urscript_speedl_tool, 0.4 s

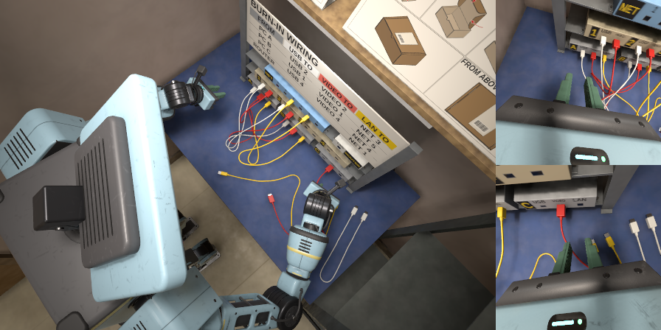R 283 1076 222, 34 84 42, 79 -1 -61, 26. L -101 981 564, 54 70 47, 65 0 -76, 24. Base. Camera 1166, 0 96 28, 100 0 0

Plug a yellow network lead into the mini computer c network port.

speedl(in_tool([-0.096, 0.083, 0.067, 0.21, -0.12, -0.30]), a=5) # right
rq_move(195) # right
speedl(in_tool([0.000, 0.000, 0.000, 0.00, 0.00, 0.00]), a=5) # left
rq_move(200) # left
set_base([0.000, 0.000, 0.000])
